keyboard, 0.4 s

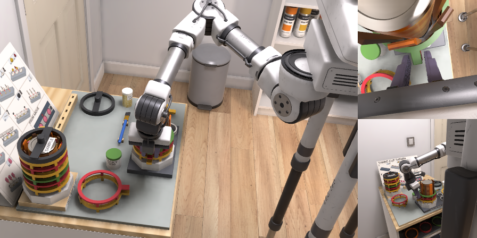R -12 884 894, 2 95 30, 100 0 -8, 26. Base. Camera 1005, 5 64 76, 100 -8 0

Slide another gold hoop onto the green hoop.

> a1 r22 s11
